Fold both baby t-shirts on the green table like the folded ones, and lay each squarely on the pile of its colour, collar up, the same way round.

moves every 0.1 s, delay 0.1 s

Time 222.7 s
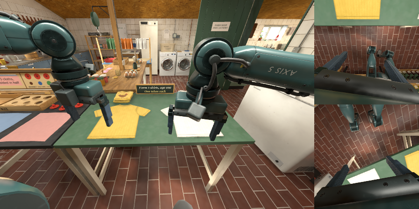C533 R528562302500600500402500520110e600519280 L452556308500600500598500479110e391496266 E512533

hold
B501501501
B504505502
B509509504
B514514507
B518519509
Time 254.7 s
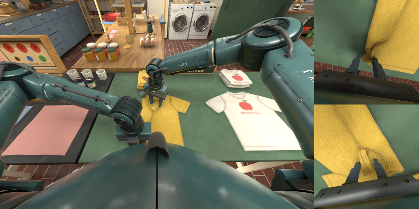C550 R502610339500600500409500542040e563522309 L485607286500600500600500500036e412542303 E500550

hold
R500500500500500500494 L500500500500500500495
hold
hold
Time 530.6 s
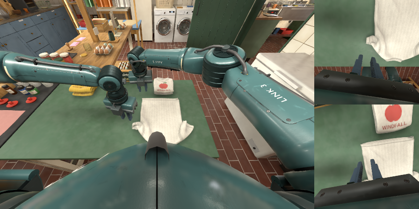C550 R481602360500598517600499503024e542534308 L470600309500600501598500480024e398524294 E500550

R497500499
R500500500500500500500
hold
hold
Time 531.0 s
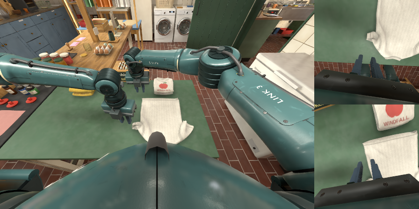C550 R480603359500598517600500500024e541534308 L470600307500600500598500482024e398524294 E500550

hold
B504500500
B515501500
B528502499
B532503499
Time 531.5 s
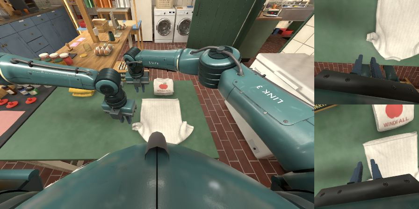C550 R480602360500598518600500500024e541534311 L470600307500600501598500482024e398525297 E500550

B524502499
hold
hold
hold
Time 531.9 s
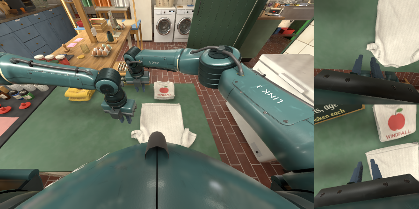C550 R480603359500599517600500500024e541534308 L470600307500600500598500482024e398524293 E500550

hold
hold
hold
hold
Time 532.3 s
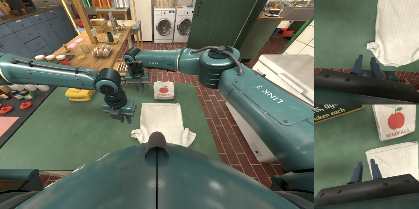C550 R480603359500598517600500500024e541534308 L470600307500600500598500482024e398524293 E500550

R500502500 L500502500
R500508500e500508500 L500508500e500508500
R500516500e500516500 L500516500e500516500
R500523500e500522500 L500523500e500522500
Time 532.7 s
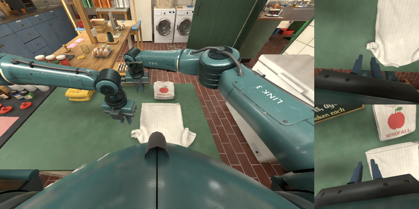C550 R480603359500598517600500500024e541536308 L470601307500600500598500482024e398526294 E500550

R500527500e499525500 L500527500e500525501
R500523500e499521500 L500523500e501522501
R499518500e500518500 L500518500e500518500
R500517500e500518500 L500517500e500517500
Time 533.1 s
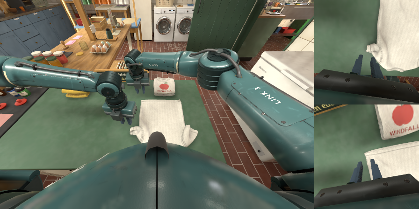C550 R480605359500598517600500500024e541537308 L470602307500600500598500482024e398527294 E500550

R500517500e500518500 L500517500e500517500
R500514500e501515500 L500514500e500515499
R500508500e501510500 Le500511499
hold
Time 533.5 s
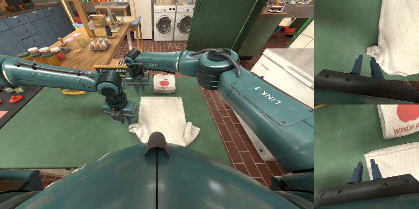C550 R480604359500598517600500500024e541535308 L470601307500600500598500482024e398525294 E500550

hold
L500501500
hold
hold
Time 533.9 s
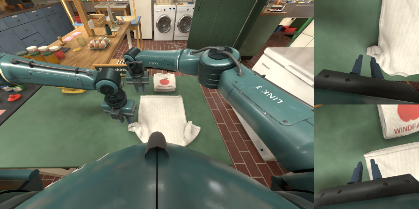C550 R480603359500598517600500500024e541535308 L470600307500600500598500482024e398525294 E500550

R502504499499500500500 L502504500500499500500
R504508499498500500500 L505508499500497500500
R506514500497500500500 L507513499500494500500
R507518501496500500500 L509518499500493500500
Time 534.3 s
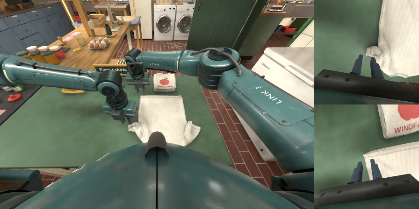C550 R481605359500599515600500500024e542537308 L471603306500600500599500485024e400527295 E500550

R506519500496500500500 L507521499500495500500
R504518500497500500500 L505521499
R502515500498500500500 L503518499
R501511500498500500500 L502513499
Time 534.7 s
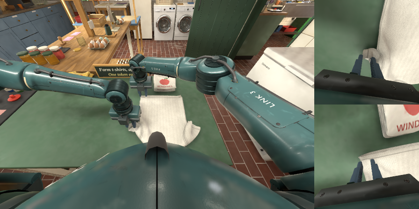C550 R483613359500599510600500500024e541542308 L474611306500600500600500491024e403532298 E500550

L500507500
hold
R500500500
hold
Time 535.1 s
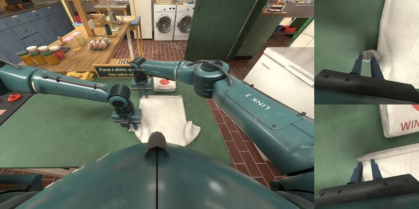C550 R483615359500600509600500500024e540543307 L474614306500600500600500491024e403533298 E500550

hold
R500501500 L500501500
R500503500 L500503500
R500504501 L500503500
R500504501 L500503500
R500503500 L500503500
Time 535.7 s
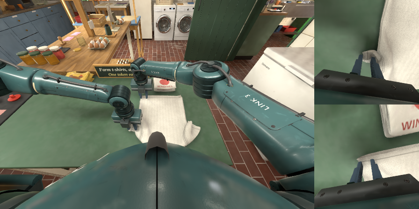C550 R483616359500600509600500500024e539544307 L474615306501600500600499491024e403533298 E500550

R499503500 L500503500
R500503500 L500503500
R500504500 L500503500
L500503500
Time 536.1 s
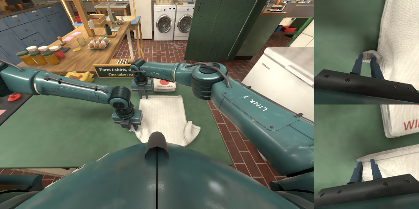C550 R483617359500600509600500500024e539544307 L474616306501600500600499491024e404534299 E500550

R500504500 L500503500
hold
L500503500
hold
R500503500500500500495 L500503500499500501496
hold
R501503500500500500492 L501503500500500500491
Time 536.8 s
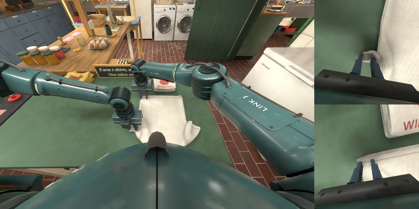C550 R483617359500600509600500500019e539544307 L474616306500600500600500491020e404534299 E500550

R502503501
R502504501499500500496 L500503500500500501497
R502503500
R502503500500500500497 L500503500499500500497
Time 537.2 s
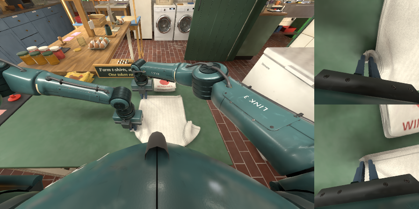C550 R484617360500600508600500500012e539544307 L475616306500600501600500491012e405534299 E500550

R503504500 L501503500
R503504501500500500497 L501503500500500500497
R503503501 L501503500500500501500
R503503500 L501503500
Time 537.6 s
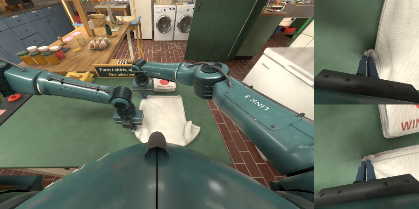C550 R484617360500600509600500500002e541544308 L475616306501600501600499491005e405534300 E500550

hold
R502504501
L500503500499500500490
hold
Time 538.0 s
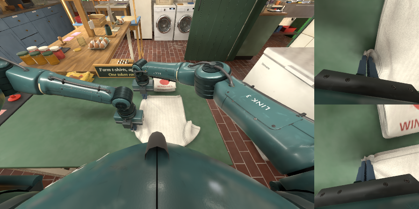C550 R485617360500600509600500500002e541544308 L475616306500600501600500491004e405534300 E500550

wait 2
R501503500
hold
R501504501
L500502500
hold
L500503500
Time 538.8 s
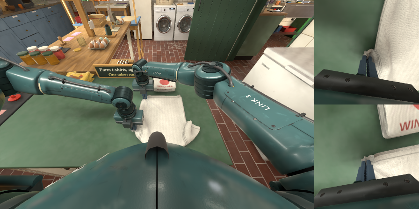C550 R485617359500600509600500500002e541544308 L475616306500600500600500491004e405534300 E500550

hold
hold
R501503501
hold
hold
R501504500
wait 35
R502499500 L500498500500502500500
R502492500 L499491499500504500500
R502483499 L499482498500506500500
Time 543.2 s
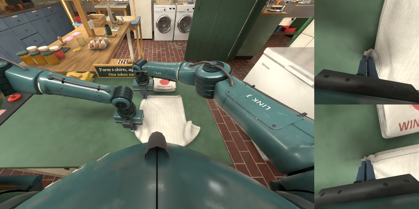C550 R485616359500600509600500500002e542543308 L475614306500600500599500488004e405533299 E500550

R503477497 L499475497500507500500
R505475497 L501473496500509500500
R506476498501500500500 L503473496500511500500
R508476498 L505473496500511500500
